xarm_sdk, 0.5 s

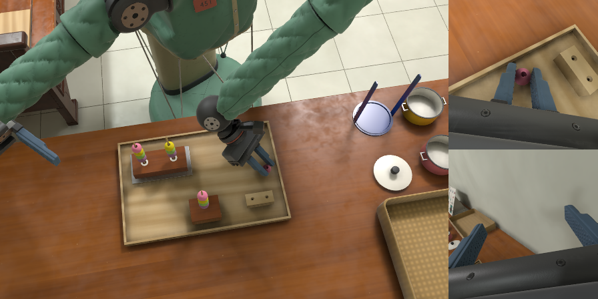R 561 -607 488, 93 37 -7, 38 -92 14, 110. L 610 -164 31, 69 30 -66, 40 -92 0, 22. Camera 886 -469 1048, -34 22 -91, 56 83 -1
right.set_servo_cartesian([561.3, -607.2, 488.4, 116.9, -81.0, 85.3])
right.set_gripper_position(850)
left.set_servo_cartesian([609.6, -163.7, 30.8, 179.7, -48.6, 23.7])
left.set_gripper_position(167)

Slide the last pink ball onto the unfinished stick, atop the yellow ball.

right.set_servo_cartesian([560.7, -607.1, 488.7, 116.5, -80.9, 85.6])
left.set_servo_cartesian([558.6, -209.1, 91.3, 179.4, -48.7, 7.1])
left.set_gripper_position(153)
